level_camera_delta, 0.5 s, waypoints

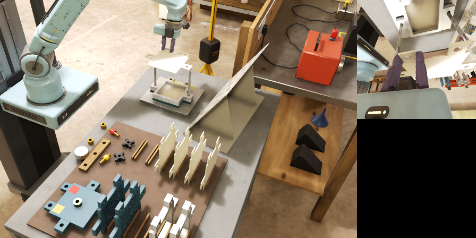R -3 732 1256, -8 98 -19, 91 0 -42, 27. Base. Camera 962, 3 66 75, 100 -4 0

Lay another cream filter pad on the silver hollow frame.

R517526539500500500475 B500501500
